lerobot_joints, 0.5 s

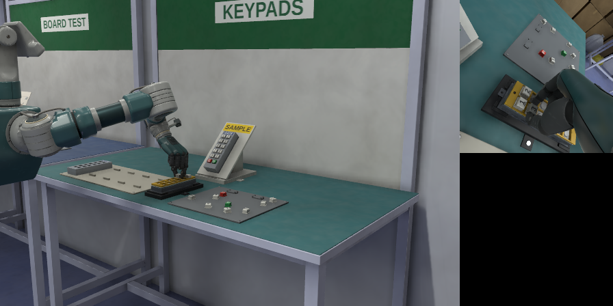R joints 108 29 -117 90 85 -103 145, 565 -185 877, 0 0 -100, 1 -100 0, 5, tips 16 33 125, 16 61 126, 7 45 63, -10 43 56, -22 42 51. Torso joints 578. Base. Camera -648 -1428 1300, 76 63 -20, 64 -77 0
{"j1.pos": 108.1, "j2.pos": 29.4, "j3.pos": -117.3, "j4.pos": 90.3, "j5.pos": 84.9, "j6.pos": -103.0, "j7.pos": 145.0, "grip.pos": 5, "thumb_x.pos": 15.6, "thumb_y.pos": 33.3, "thumb_z.pos": 124.5, "index_x.pos": 15.7, "index_y.pos": 61.2, "index_z.pos": 125.7, "middle_x.pos": 6.9, "middle_y.pos": 44.9, "middle_z.pos": 62.7, "ring_x.pos": -10.4, "ring_y.pos": 43.3, "ring_z.pos": 56.2, "little_x.pos": -22.0, "little_y.pos": 41.9, "little_z.pos": 50.9, "t1.pos": 578.5, "forward.pos": 0.0, "left.pos": 0.0, "turn_left.pos": 0.0}

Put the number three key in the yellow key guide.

{"j1.pos": 108.1, "j2.pos": 29.4, "j3.pos": -117.3, "j4.pos": 90.3, "j5.pos": 84.9, "j6.pos": -103.0, "j7.pos": 145.0, "grip.pos": 12, "thumb_x.pos": 15.4, "thumb_y.pos": 29.5, "thumb_z.pos": 124.6, "index_x.pos": 15.5, "index_y.pos": 65.0, "index_z.pos": 125.6, "middle_x.pos": 6.9, "middle_y.pos": 44.4, "middle_z.pos": 62.9, "ring_x.pos": -10.5, "ring_y.pos": 43.0, "ring_z.pos": 57.2, "little_x.pos": -21.4, "little_y.pos": 41.3, "little_z.pos": 50.9, "t1.pos": 578.5, "forward.pos": 0.0, "left.pos": 0.0, "turn_left.pos": 0.0}
